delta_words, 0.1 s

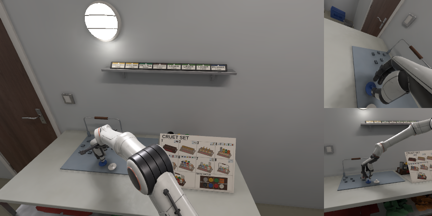R -389 715 621, 1 100 -1, -68 1 74, 20, tips 22 46 177, 34 87 178, 9 87 178, -14 57 93, -30 55 84. Base. Camera 785, 0 49 87, 100 0 0

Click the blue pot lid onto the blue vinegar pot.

R left 1 down 20 tipaway 0 open 1t500500500m500500500r500500499l500500500 B500500500
